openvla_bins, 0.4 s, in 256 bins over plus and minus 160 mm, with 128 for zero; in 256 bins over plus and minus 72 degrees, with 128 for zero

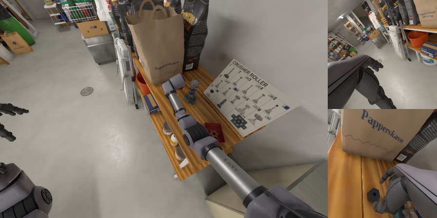R 87 -134 839, 0 56 83, 22 -81 54, 32, tips 15 14 124, 23 79 126, 5 43 74, -11 40 66, -27 38 59. L -551 56 409, 0 55 83, 36 78 -52, 96, tips 15 12 123, 26 -105 124, 5 -106 125, -16 -106 122, -40 -102 103. Base. Camera 682, 0 -55 -83

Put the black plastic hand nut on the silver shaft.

128 143 150 128 128 128 74 128 129 128 128 127 128 128 128 128 128 128 128 128 128 129 128 128 128 128 128 128 255 128 128 128 128 128 128 128 128 128 128 128 128 128 128 128 128 128 128
